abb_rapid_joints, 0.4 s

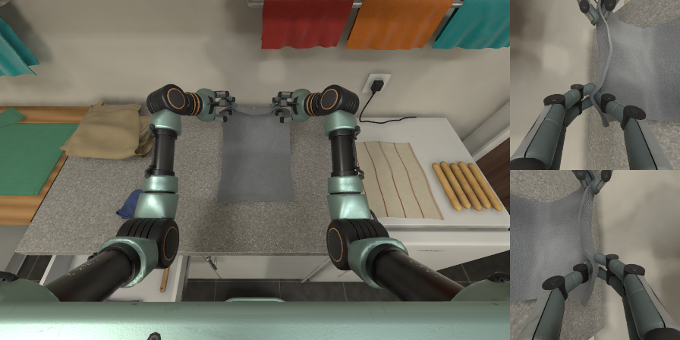R joints 30 -6 85 28 -71 -11, 699 -71 331, 60 54 -58, 70 0 72, 0, tips 0 -8 147, 12 6 148, -12 6 147. L joints 30 -5 84 31 -72 -13, 700 79 331, 60 -55 -58, -69 1 -72, 0, tips 0 6 146, 12 -7 148, -12 -8 147. Torso joints 840. Base. Head 0 56. Camera 127 0 829, 55 0 -83, 0 -100 0
T_ROB_R: MoveAbsJ [29.5,-6.1,84.8,28.5,-71.5,-11.5], vmax, fine, tool0;
T_ROB_R: g_MoveTo 0.0;
T_ROB_R: Set_thumb [0.0,-7.6,146.5];
T_ROB_R: Set_index [11.5,6.2,148.0];
T_ROB_R: Set_middle [-11.5,6.1,147.0];
T_ROB_L: MoveAbsJ [29.9,-4.5,84.3,30.9,-71.7,-12.6], vmax, fine, tool0;
T_ROB_L: g_MoveTo 0.0;
T_ROB_L: Set_thumb [0.0,5.7,146.5];
T_ROB_L: Set_index [11.5,-6.9,147.6];
T_ROB_L: Set_middle [-11.5,-8.4,147.1];
Set_torso [839.9];
Set_base [0.0,0.0,0.0];
Set_head [0.0,56.1];

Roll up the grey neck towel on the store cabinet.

T_ROB_R: MoveAbsJ [29.4,-6.2,85.2,28.4,-71.7,-11.4], vmax, fine, tool0;
T_ROB_R: Set_thumb [0.0,12.0,136.9];
T_ROB_R: Set_index [11.5,-10.4,140.2];
T_ROB_R: Set_middle [-11.5,-7.5,140.6];
T_ROB_L: MoveAbsJ [29.8,-4.5,84.7,30.8,-71.8,-12.5], vmax, fine, tool0;
T_ROB_L: g_MoveTo 0.1;
T_ROB_L: Set_thumb [0.0,-13.2,136.3];
T_ROB_L: Set_index [11.5,7.9,140.7];
T_ROB_L: Set_middle [-11.5,5.7,140.8];
Set_base [0.9,0.1,0.0];
